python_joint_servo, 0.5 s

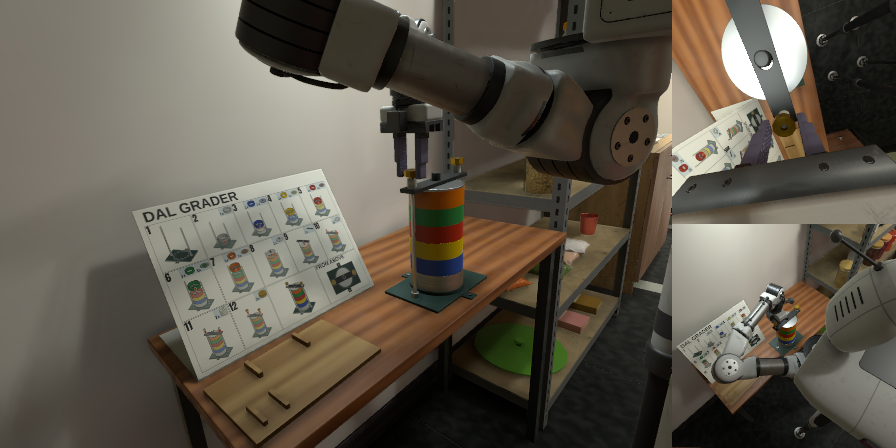R joints -57 111 69 136 -119 -89 -160, 526 -93 274, 1 0 -100, -97 22 0, 36. Torso joints 627. Base. Camera 175 540 407, 63 -72 -30, -77 -63 -9
arm.servo_j([-0.992, 1.941, 1.201, 2.372, -2.082, -1.549, -2.788])
arm.gripper.move(0.036)
torso.move(0.627)
base.move(0.000, 0.000, 0.000)

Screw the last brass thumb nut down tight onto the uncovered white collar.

arm.servo_j([-0.990, 1.936, 1.199, 2.372, -2.080, -1.554, -2.770])
arm.gripper.move(0.000)
